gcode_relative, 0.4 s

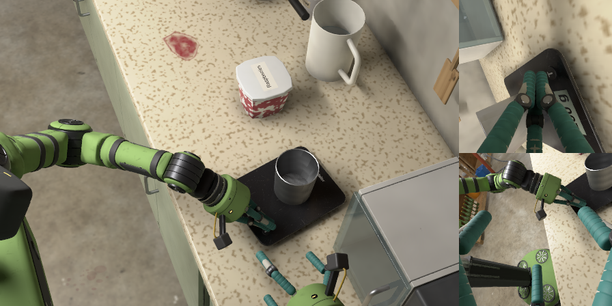R 488 -105 258, -9 91 -40, 99 10 0, 102. L 566 69 44, 65 -40 -65, -74 -14 -65, 2. Camera 204 -493 1319, 23 49 -84, 93 -37 4

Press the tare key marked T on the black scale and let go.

T2 G91 G1 X0.0 Y0.1 Z-8.9 A0.4 B0.3 C-0.5 S0.2
